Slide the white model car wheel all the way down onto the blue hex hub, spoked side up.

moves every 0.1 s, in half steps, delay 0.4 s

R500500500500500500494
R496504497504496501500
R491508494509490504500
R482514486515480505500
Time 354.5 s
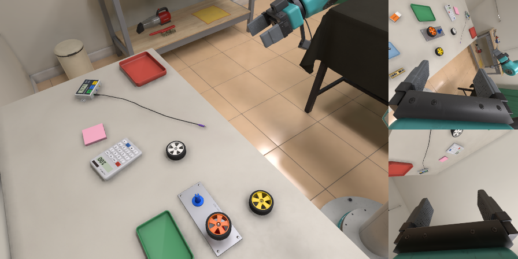C548 R533596418414544475517479404094 L571590283433547558522438576094

R478520479523472505500
R473526474531466507500
R469528473537460508500
R466532468540458506500
R464534468543458507500
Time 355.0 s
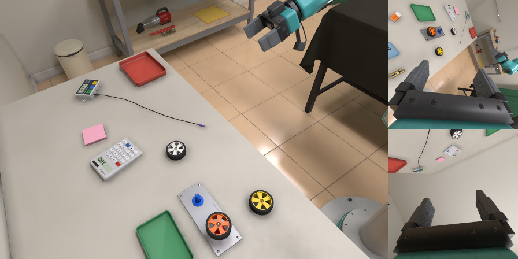C548 R530598416416544469529488405088 L571590283433547558522438576094

R464538468546458505500
R462538468546456505500
R460540467548454506500
R461540469548454504500
R460542467548452504500
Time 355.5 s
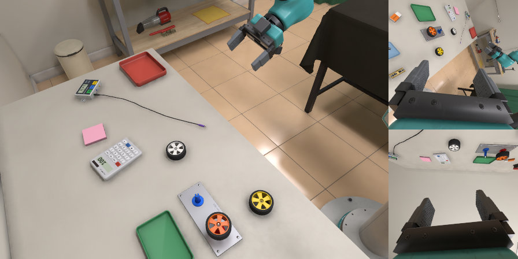C548 R520608407429554455565527429088 L571590283433547558522438576094

R460542467550452504500
R458544467550452504500
R458542467548452504500
R456544468548452504500
R456542468548452506500
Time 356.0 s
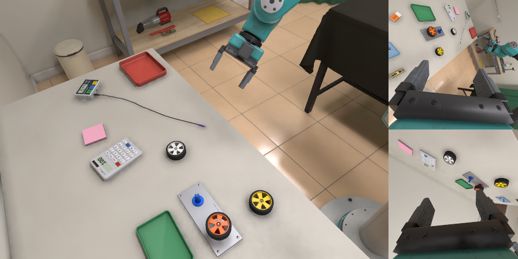C548 R509619398448573456584551484088 L571590283433547558522438576094

R454546468548450506500
R454544468545448507500
R454544468545448507500
R453544470545450507500
R451548469545450507500
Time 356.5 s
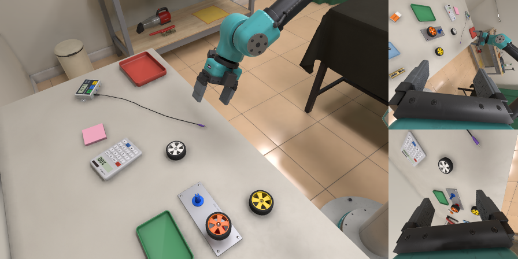C548 R496631389462588472575547547088 L571590283433547558522438576094

R450552473543448507500
R450556475542450507500
R449562479536458505500
R452566484527468506500
R465556493515482505500
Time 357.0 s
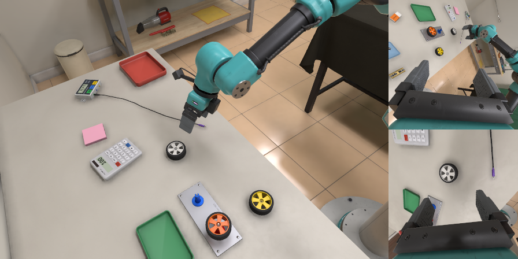C548 R485643381465593491541524588088 L571590283433547558522438576094

R478540497507492504500
R490520500
hold
hold
hold
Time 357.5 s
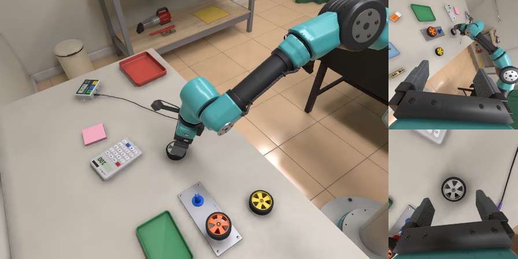C548 R473659377461592504511500599088 L571590283433547558522438576094

R491512504
R480526506500500500488
R476540505
R476544505
R483536503
R489524502
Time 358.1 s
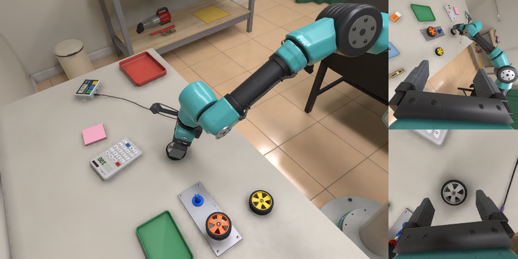C548 R471662378461592505511500599088 L571590283433547558522438576094

R496510501
hold
hold
hold
R500500500500500500483
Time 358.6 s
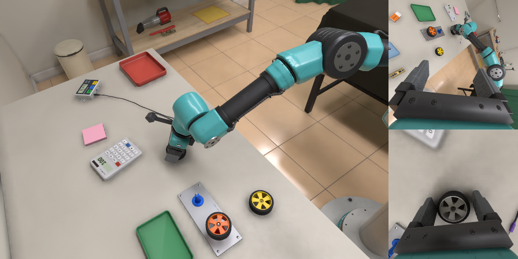C548 R467671379461592505511500599076 L571590283433547558522438576094

hold
hold
hold
R500500500500500500491
hold
R500492498
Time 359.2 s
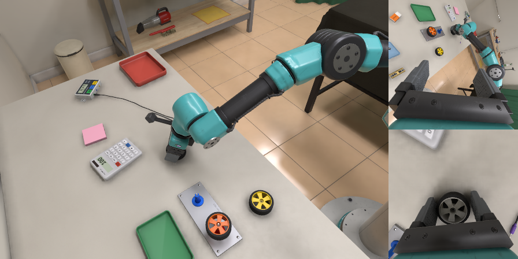C548 R467671379461592505511500599064 L571590283433547558522438576094

R501476496
R502452492
R505430487
R512420472500502500500
R520418451
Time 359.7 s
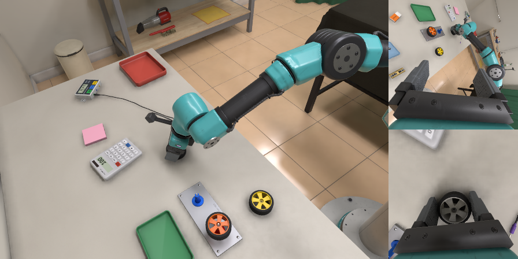C548 R467669378461592505511500599064 L571590283433547558522438576094

R527434428500502500500
R535462409500504500500
R540484398500504498500
R540490398
R536492403500502500500
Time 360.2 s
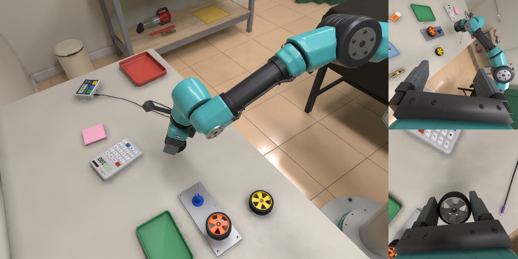C548 R470650370461592505512500599064 L571590283433547558522438576094

R535494411
R526502434498502500500
R515516456
R506520479500500500500
R502510492
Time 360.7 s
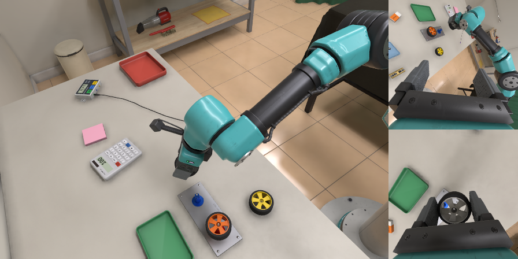C548 R480646342461592506515500599064 L571590283433547558522438576094

R500502500
hold
hold
R500500500
hold
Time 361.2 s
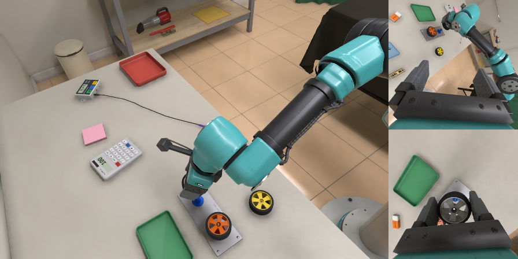C548 R484648334461592506516500599064 L571590283433547558522438576094

R502510500
R502526498
R502542498
R502554498
R502550498
R500534500
R500522500
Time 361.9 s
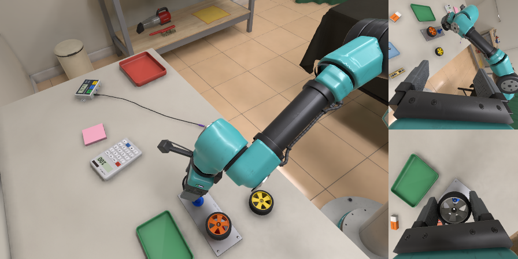C548 R484652334461592506516500599064 L571590283433547558522438576094

R500516500
R500510500
R500506500
hold
hold
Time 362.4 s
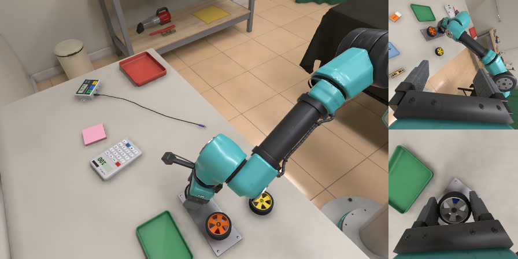C548 R484662334461592506516500599064 L571590283433547558522438576094

R500504500500496500500
R500504498500486500500
R500504498500478500500
R500506498500476500500
R500506498500478500500
R500506500502478498500
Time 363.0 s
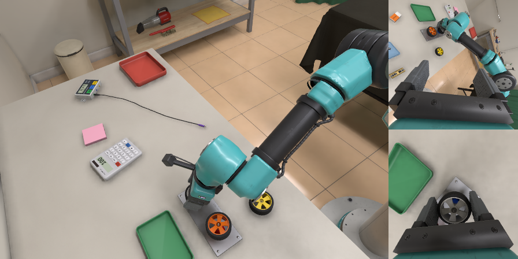C548 R484663334461592504511500599064 L571590283433547558522438576094

R500500500500478500500
R500500500500500500500
hold
hold
hold
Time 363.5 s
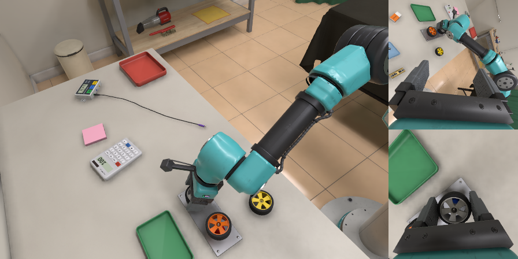C548 R484664333461592497492500600065 L571590283433547558522438576094

hold
hold
R502502500
R500506500
R500508500
R500510500500498500500
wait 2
R500500500500500500514
hold
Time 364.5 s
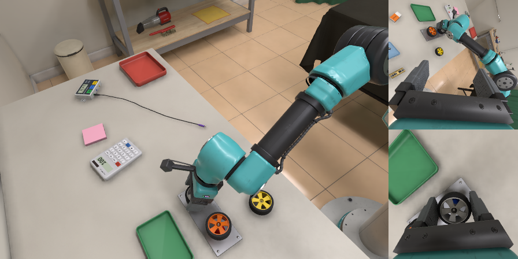C548 R484664333461592498495500600064 L571590283433547558522438576094

hold
hold
R500496500
R500488500
R502474500
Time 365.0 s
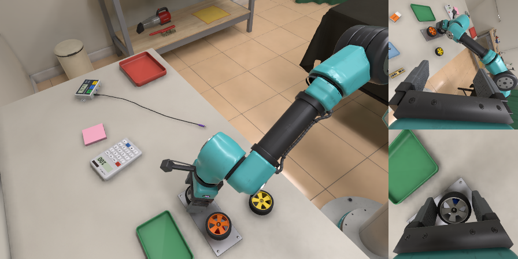C548 R484664333461592497494500600078 L571590283433547558522438576094

R510454502
R520436502
R535426501
R544424503
R544430503
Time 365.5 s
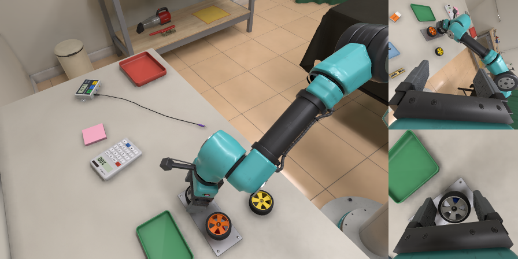C548 R484660333461592497494500600078 L571590283433547558522438576094

R536442501
R528456502
R518472502
R510488500
hold
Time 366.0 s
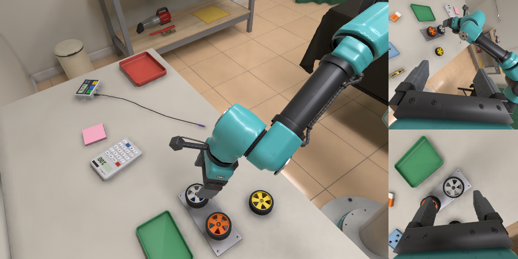C548 R494641334460592497494500600078 L571590283433547558522438576094

hold
hold
hold
hold
hold
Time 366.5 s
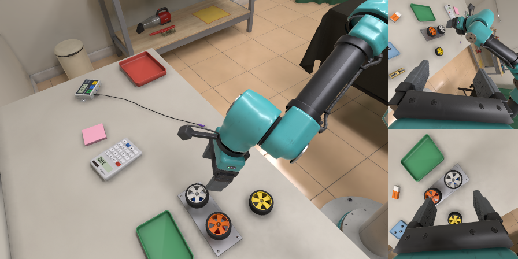C548 R498636334461592497494500600078 L571590283433547558522438576094

hold
hold
hold
hold
hold
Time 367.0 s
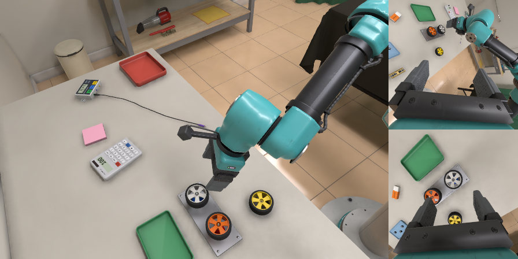C548 R498636334461592497494500600078 L571590283433547558522438576094

hold
hold
hold
hold
hold
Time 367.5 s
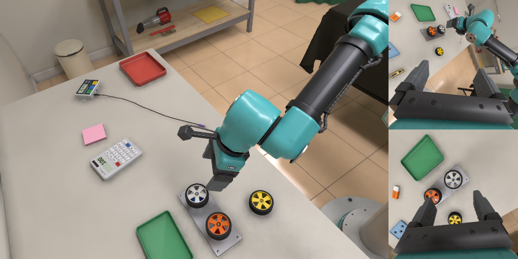C548 R498636334461592497494500600078 L571590283433547558522438576094

done
